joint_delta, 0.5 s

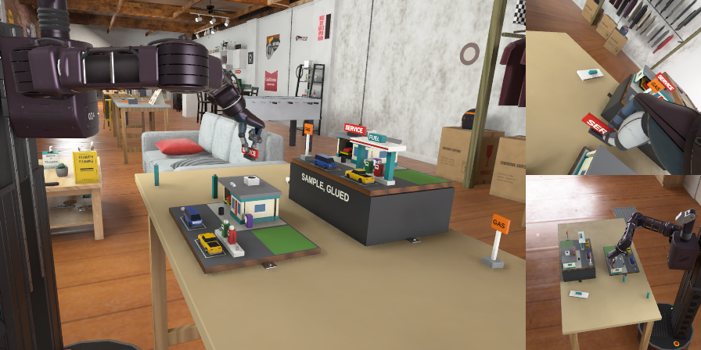R joints 94 29 -97 109 56 -70 74, 521 3 1000, 1 0 -100, 97 26 1, 0, tips 12 31 104, 14 44 105, 6 37 54, -8 35 49, -18 34 44. Torso joints 678. Base. Camera 384 -1007 1187, 16 96 -25, 99 -16 3

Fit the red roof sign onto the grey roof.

R490740487681479529448500t501508497i501492497m500500500r500500500l500501499 B500500500
